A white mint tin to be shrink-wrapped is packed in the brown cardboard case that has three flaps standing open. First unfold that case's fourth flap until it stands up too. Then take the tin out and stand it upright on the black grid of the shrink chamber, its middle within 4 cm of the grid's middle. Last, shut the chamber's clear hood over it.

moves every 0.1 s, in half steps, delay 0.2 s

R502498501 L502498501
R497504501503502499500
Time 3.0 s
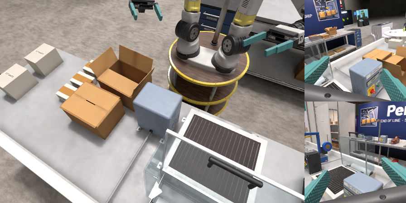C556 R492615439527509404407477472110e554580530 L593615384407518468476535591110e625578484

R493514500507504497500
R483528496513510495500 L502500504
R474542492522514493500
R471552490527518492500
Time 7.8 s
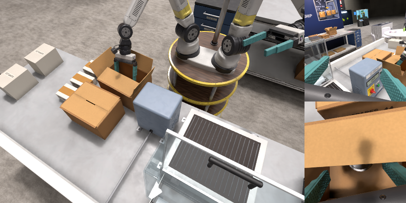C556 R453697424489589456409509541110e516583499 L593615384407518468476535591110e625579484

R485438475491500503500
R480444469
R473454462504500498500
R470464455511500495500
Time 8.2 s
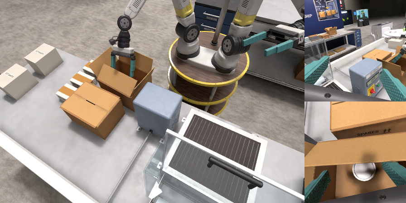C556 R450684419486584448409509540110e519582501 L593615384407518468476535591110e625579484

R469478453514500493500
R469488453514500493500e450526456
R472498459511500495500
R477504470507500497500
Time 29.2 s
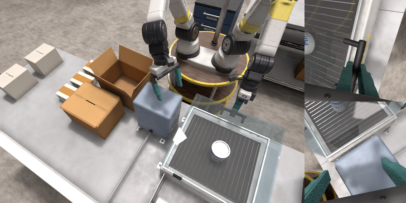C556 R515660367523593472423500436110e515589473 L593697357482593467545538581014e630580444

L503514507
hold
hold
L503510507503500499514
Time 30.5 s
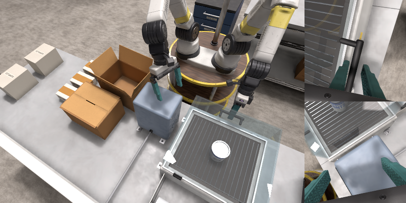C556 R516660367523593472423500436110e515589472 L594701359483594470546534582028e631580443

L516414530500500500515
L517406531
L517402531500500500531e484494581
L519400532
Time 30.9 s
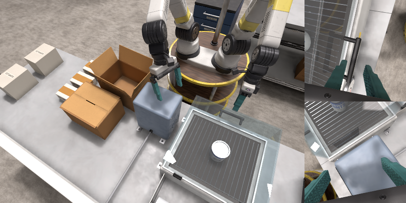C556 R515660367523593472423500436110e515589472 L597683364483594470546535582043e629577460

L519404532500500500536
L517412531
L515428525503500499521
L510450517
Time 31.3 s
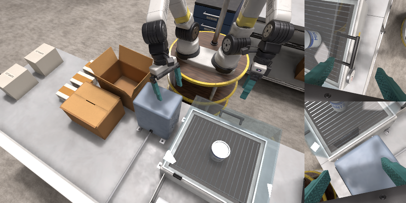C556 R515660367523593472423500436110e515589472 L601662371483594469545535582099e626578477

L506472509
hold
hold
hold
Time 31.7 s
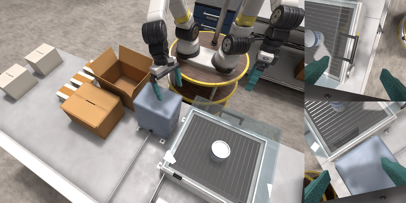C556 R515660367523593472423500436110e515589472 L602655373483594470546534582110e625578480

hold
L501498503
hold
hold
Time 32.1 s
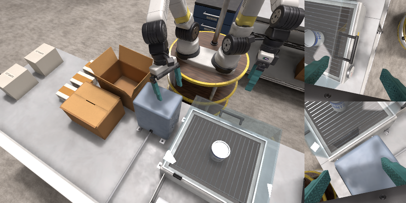C556 R515660367523593472423500436110e515589472 L602655373483594471546534582110e625578480

hold
hold
hold
hold
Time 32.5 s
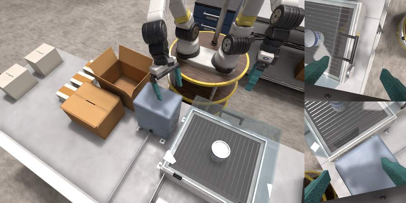C556 R515660367523593472423500436110e515589472 L602655373483594470546534582110e625578480

done
